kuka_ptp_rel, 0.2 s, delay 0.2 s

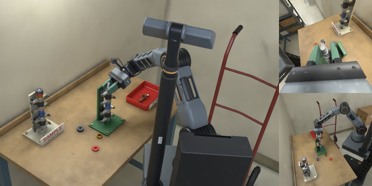R joints -31 36 91 63 84 52, 377 382 220, -62 67 -42, 74 67 -1, 29. Torso joints 538. Base. Camera -984 293 1202, 81 -4 -59, 2 -100 8

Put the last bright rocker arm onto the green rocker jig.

PTP_REL {A1 0.01, A2 -0.09, A3 0.11, A4 0.00, A5 -0.01, A6 -0.05}
GRIP(45.7)
